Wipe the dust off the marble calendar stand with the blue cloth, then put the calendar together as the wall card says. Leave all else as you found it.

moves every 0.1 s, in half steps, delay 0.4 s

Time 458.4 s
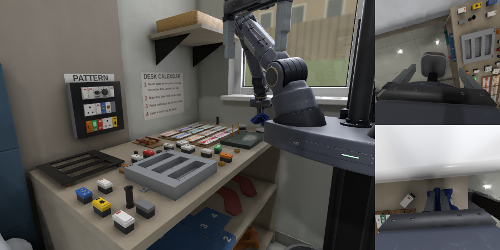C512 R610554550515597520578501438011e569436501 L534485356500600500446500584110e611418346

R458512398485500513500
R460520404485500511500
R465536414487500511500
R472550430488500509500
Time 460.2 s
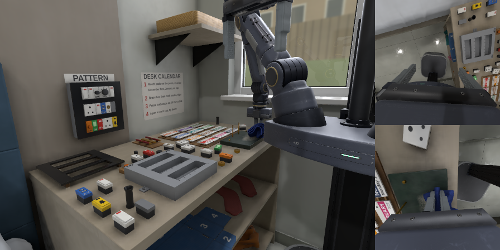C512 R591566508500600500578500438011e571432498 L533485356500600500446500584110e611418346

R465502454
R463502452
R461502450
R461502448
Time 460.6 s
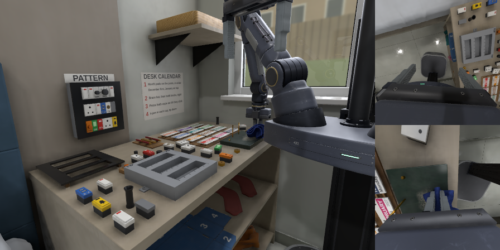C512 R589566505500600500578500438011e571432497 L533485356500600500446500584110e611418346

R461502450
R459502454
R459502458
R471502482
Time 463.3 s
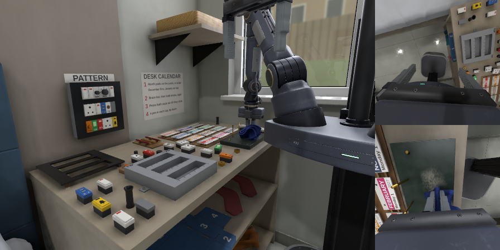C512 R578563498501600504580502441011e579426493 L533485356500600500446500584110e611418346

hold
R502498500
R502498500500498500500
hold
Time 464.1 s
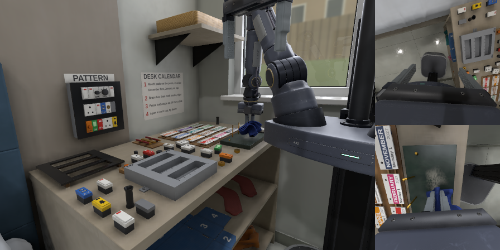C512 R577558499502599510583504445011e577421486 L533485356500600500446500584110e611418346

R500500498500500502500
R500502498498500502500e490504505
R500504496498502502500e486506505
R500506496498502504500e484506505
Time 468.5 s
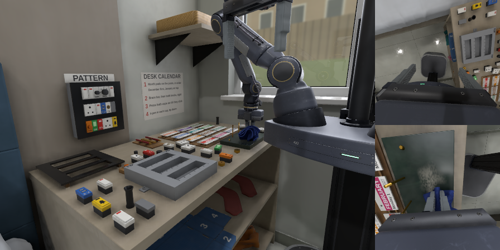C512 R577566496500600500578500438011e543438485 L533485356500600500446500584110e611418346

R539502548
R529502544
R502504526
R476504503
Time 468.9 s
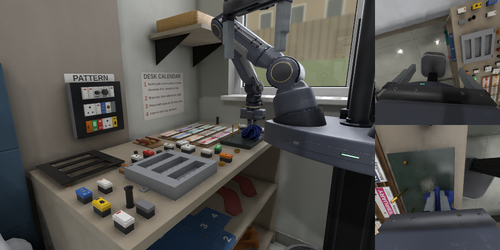C512 R582566503500600500578500438011e544440489 L533485356500600500446500584110e610418346

R463502478
R460504460
R461504452
R461504448
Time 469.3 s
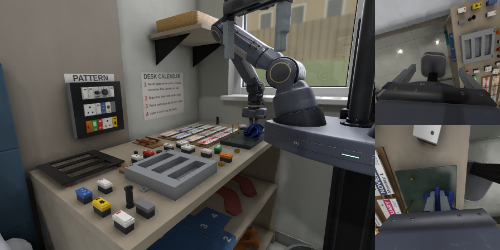C512 R585566510500600500578500438011e544444493 L533485356500600500446500584110e610418346

R461504448
R461504448
R463504448
R463504456
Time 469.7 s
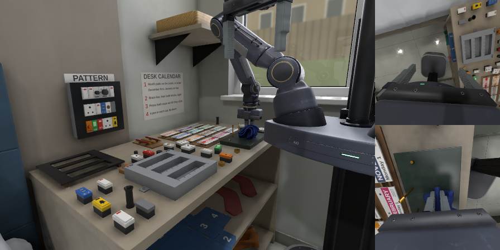C512 R577566503500600500578500438011e543440488 L533485356500600500446500584110e611418346

R465504480
R474504506
R498504528
R523502543
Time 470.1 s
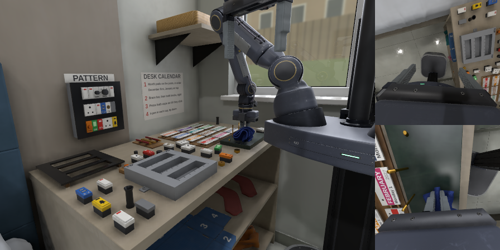C512 R569566493500600500578500438011e542436481 L533485356500600500446500584110e610418346

R537502550
R541504550
R541502550
R541502548
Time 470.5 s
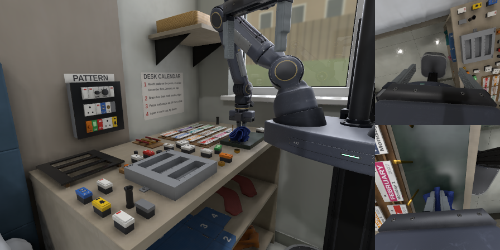C512 R566566495499600500578500438011e542435479 L533485356500600500446500584110e611418346

R541504548
R541504546
R537504542
R528504530
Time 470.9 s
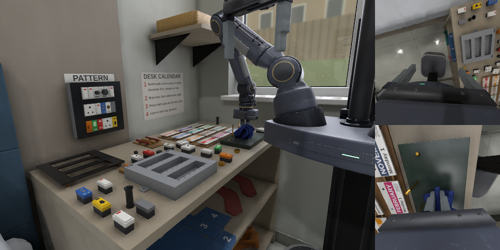C512 R574566505499600500578500438011e543438485 L533485356500600500446500584110e611418346

R517504515
hold
R502504500
hold
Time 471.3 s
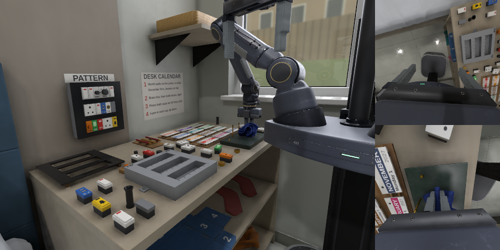C512 R581566514499600500578500438011e544443491 L533485356500600500446500584110e610418346

R502504500
hold
R502492500
R502474500
R508454508
R526432527504500496500
R543428552508500494500
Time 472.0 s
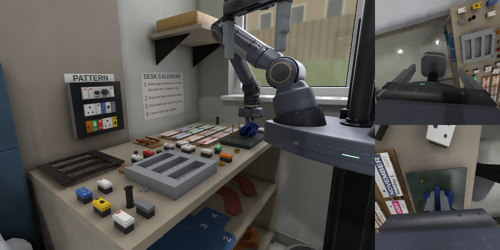C512 R582566515500600500578500438011e544444493 L533485356500600500446500584110e610418346

R558448569510500491500
R569472582511500489500
R573488590515500487500
R571500590515500487500
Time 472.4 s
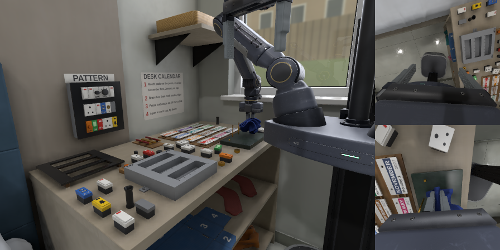C512 R584557518501600501578500438011e546437488 L533485356500600500446500584110e611418346

R571508588515500489500e507552558
R567524580513500489500
R552548561512500491500
R534566540510500493500
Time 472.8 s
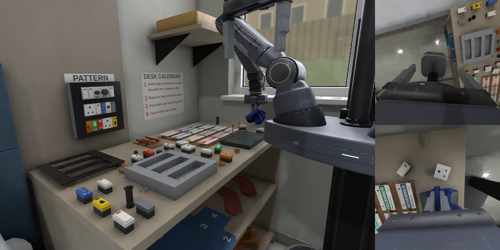C512 R597550534508599509578500438011e549439492 L533485356500600500446500584110e611418346

R521566523
R513554513
R508542508
R506534506
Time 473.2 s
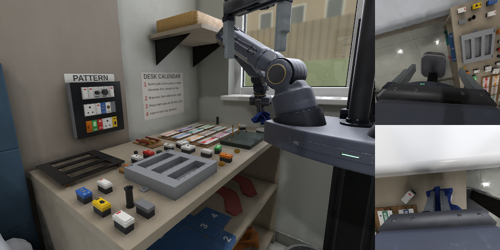C512 R610555551515597518578499438011e551450504 L533485356500600500446500584110e611418346

R504518502
hold
hold
hold
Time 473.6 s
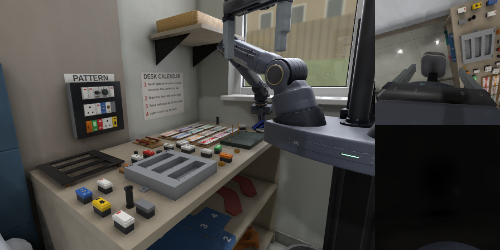C512 R613567555516597520578500438011e554459511 L534485356500600500446500584110e611418346

R500498498500498500529
hold
R502500500500500500500
R502500500
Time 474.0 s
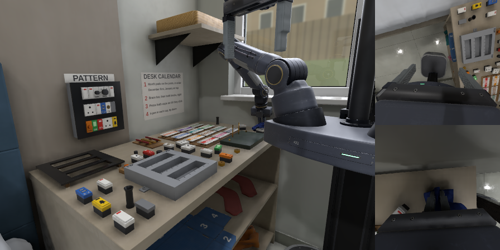C512 R613570555516596520578500438011e554461512 L534485356500600500446500584110e611418346

hold
hold
hold
hold
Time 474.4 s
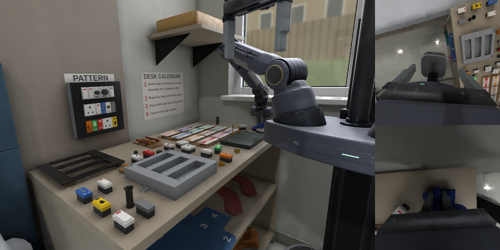C512 R613570555516597520578500438028e554461512 L534485356500600500446500584110e611418346

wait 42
R502498498
R500484494
R493462490
R469448492498500502500
R440446496496500504532
R412460499492502506500
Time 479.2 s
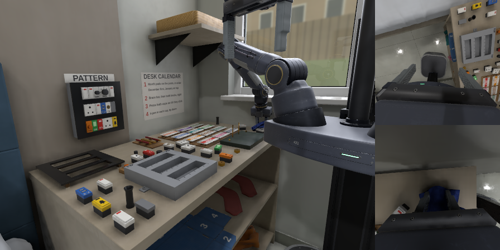C512 R613569555517596520578500438040e554461512 L534485356500600500446500584110e611418346

R400480504490502507500e448498459
R392492508490502509500e448510465
R394498510490500509500
R394500510488500509500
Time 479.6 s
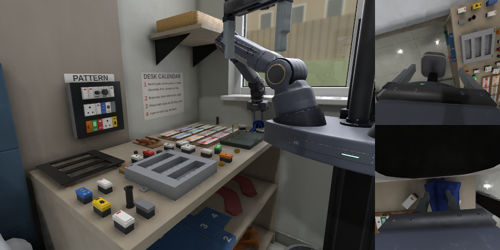C512 R604559554515597519579500438040e550453506 L534485356500600500446500584110e611418346

R394502510489502511500
R392504510489502511500
R394508510490502509500
R400520510490500509500
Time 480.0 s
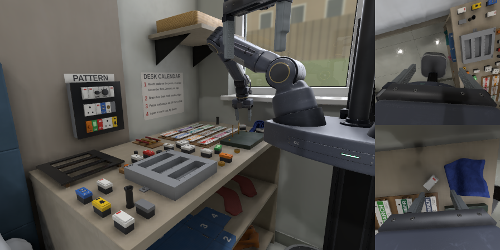C512 R582558555509599511578500437071e540454498 L533485356500600500446500584110e611418346

R412530509492500508500
R440536508
R470534504498500502500
R490524501498500502500
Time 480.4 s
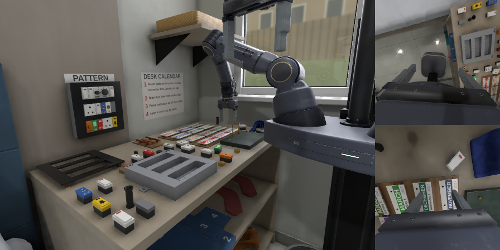C512 R559559558504600504577500436072e535457495 L533485356500600500446500584110e611418346

hold
hold
hold
hold
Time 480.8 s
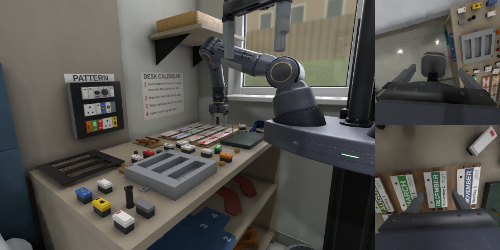C512 R548567559501600500577499436072e531464495 L533485356500600500446500584110e611418346

hold
R504498500
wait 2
R504506502
R504512504502502500500
R502514502
R502510500
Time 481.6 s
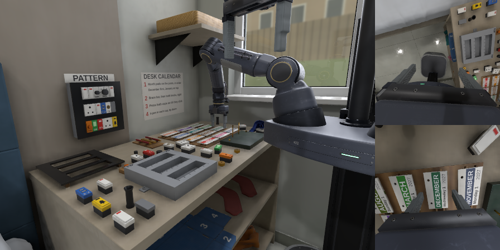C512 R548567559500600500577500436072e532465496 L533485356500600500446500584110e611418346

R502506500
hold
hold
R502498500500500502481
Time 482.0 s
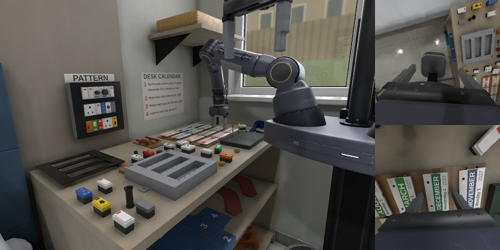C512 R548570559500600500577500436072e532466497 L533485356500600500446500584110e611418346

hold
R502498500500500500500
R502498498
hold
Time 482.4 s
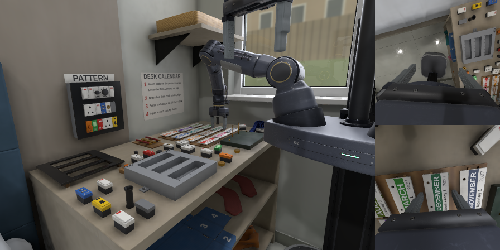C512 R548571559500600501577500436072e532467497 L533485356500600500446500584110e611418346

hold
R502494500500500500495
R504478498e498494494
R506456494e499476486
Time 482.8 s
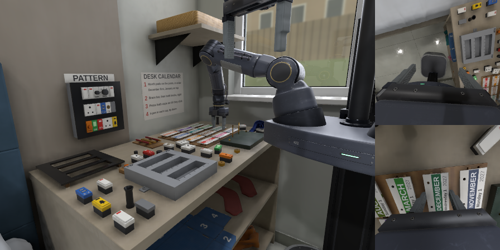C512 R548571559500600500577500436057e532467497 L533485356500600500446500584110e611418346

R511434475e502450474
R517424455e506430460
R528430432500498500500e507422450
R533450418
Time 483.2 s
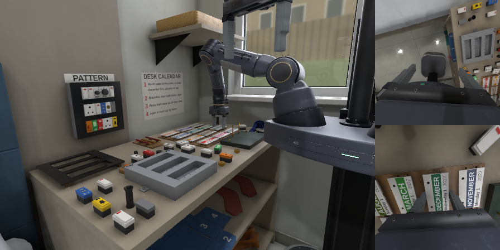C512 R548568559500600500577500436057e531466496 L533485356500600500446500584110e611418346

R537468408
R536480404
R538486402498498500500
R538492402
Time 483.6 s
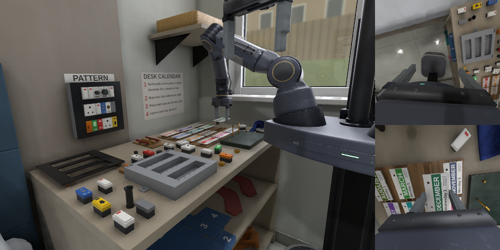C512 R552554548500600501577501436057e532453488 L533485356500600500446500584110e611418346

R537496406
R535498410e532458466
R530500426e526468472
R523500447
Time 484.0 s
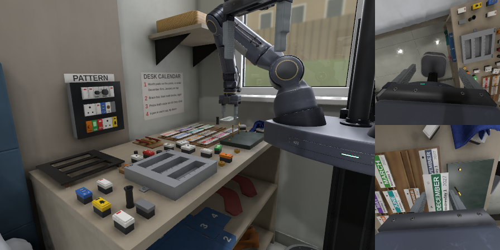C512 R560550529499600501578501437057e538438478 L533485356500600500446500584110e611418346

R514500469
R509502485500498500500
R504504496
R502504498500500500500
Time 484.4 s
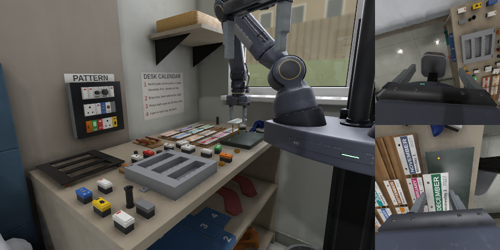C512 R566550511500600500578501437057e545428471 L533485356500600500446500584110e611418346

hold
hold
hold
R502508500
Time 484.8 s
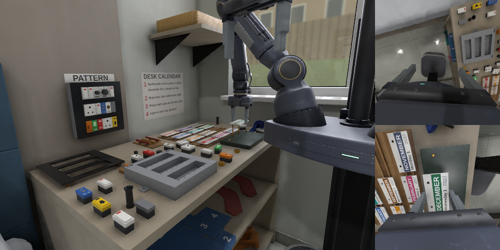C512 R567551509500600500578500438057e547427470 L533485356500600500446500584110e610418346

R502518500
R504528500
R504534500
R502546500
R502554500
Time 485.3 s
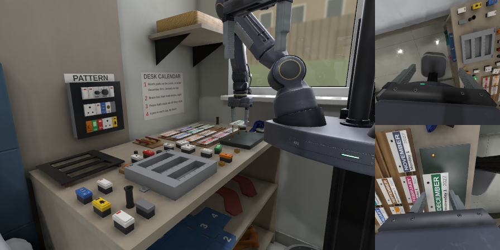C512 R567552508500600500578500438057e546428471 L533485356500600500446500584110e611418346

R502552500
R502542500
R502524500
hold
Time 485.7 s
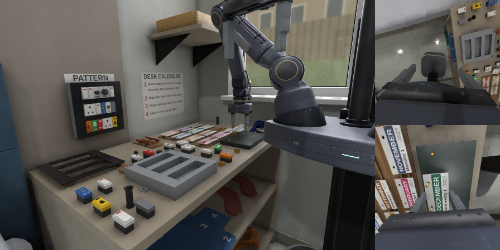C512 R567561509500600500578500438057e542433477 L533485356500600500446500584110e611418346

hold
hold
R502498500500500500515
hold
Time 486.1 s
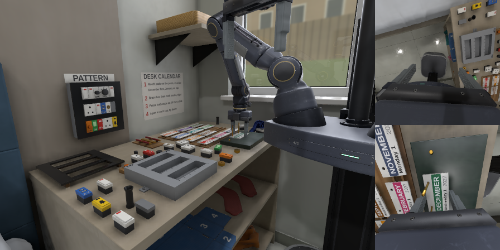C512 R567568509500600500578500438057e539441484 L533485356500600500446500584110e611418346

hold
hold
hold
hold
R502490504
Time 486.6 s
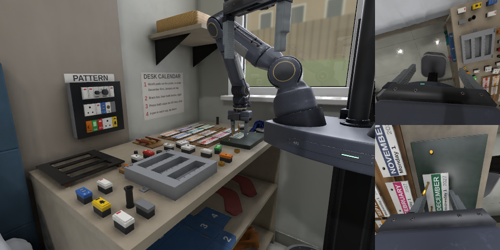C512 R567568509500600500578500438058e539441484 L533485356500600500446500584110e611418346

R503476514
R500472538
R498480574
R496492598500498500500
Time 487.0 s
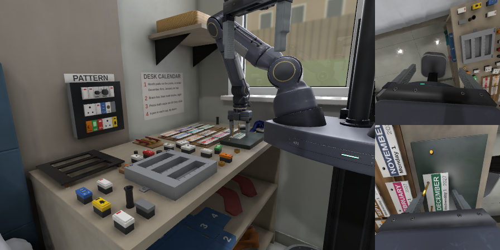C512 R567568509500600500578500438072e539441484 L533485356500600500446500584110e611418346

R496498606
R498500602500498500500e484554539
R498504596500498502500
R496510576500498502500
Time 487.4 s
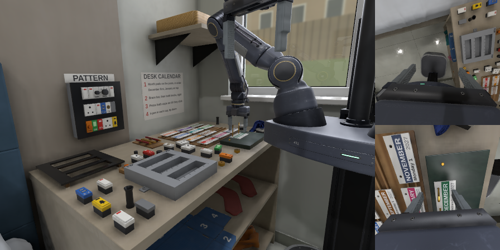C512 R566564520500600500578500438072e539440483 L533485356500600500446500584110e611418346

R499516550
R502514526
R501506510
R502500502
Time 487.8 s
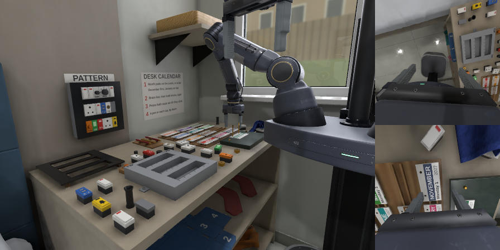C512 R565565541500600500579500439072e536451491 L533485356500600500446500584110e611418346

hold
hold
R500506500500498500500
R500512500
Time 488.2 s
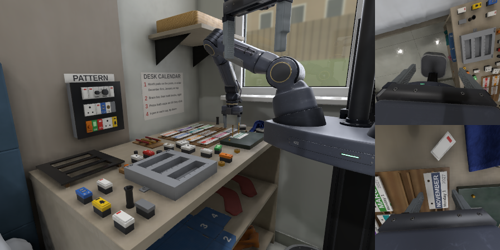C512 R565567546500600500579500439072e536456495 L533485356500600500446500584110e611418346

R502516500
R502514500
hold
hold
hold
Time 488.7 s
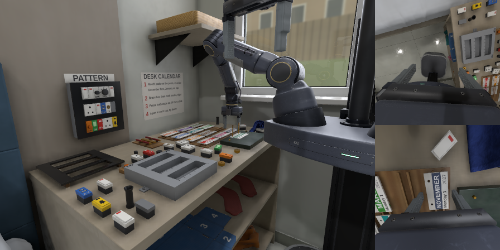C512 R565568546500600500580500440072e536457496 L533485356500600500446500584110e611418346

R504498498502500500481
hold
R502498500500500500500
hold
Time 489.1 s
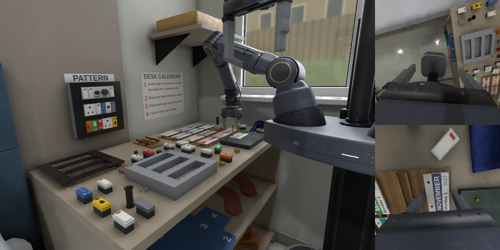C512 R565570546500600500580500440072e536458497 L533485356500600500446500584110e611418346

R502500500
hold
hold
hold
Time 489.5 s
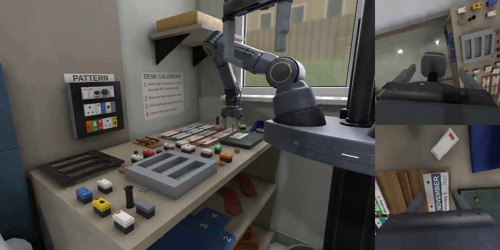C512 R565570546500600500580500440068e536458496 L533485356500600500446500584110e611418346

R502488498500500500495
R502468498
R501442490
R502422474
R505422452500502500500
R506436428e512430437
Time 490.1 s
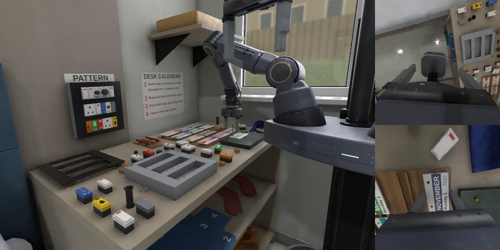C512 R565570546500600500580500440057e536458496 L533485356500600500446500584110e611418346

R507460409e514436437
R508482399500502500500e521442443
R508494399e525448450
R508498405498502500500e527456456
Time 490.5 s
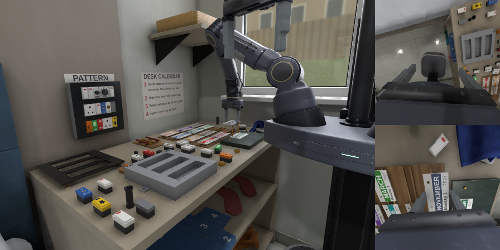C512 R565556541500600501580500439057e538445488 L533485356500600500446500584110e611418346

R508498423e524466467
R505500444
R504500468
R503500488
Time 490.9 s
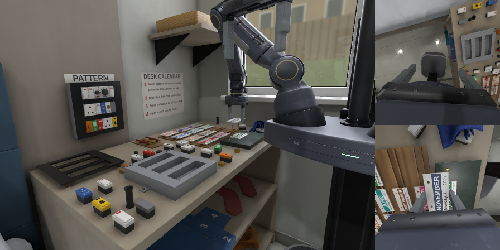C512 R566551521500600501579501438057e542432476 L533485356500600500446500584110e611418346

hold
hold
R502506500
R502516500
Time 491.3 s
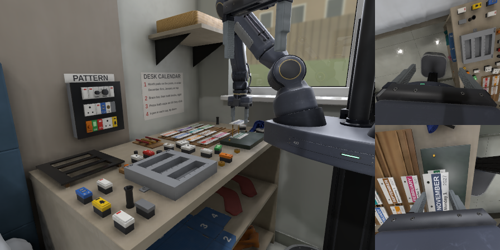C512 R567551509500600500579500438057e547427471 L533485356500600500446500584110e611418346

R502528502
R502534502
R502542500
R502550500
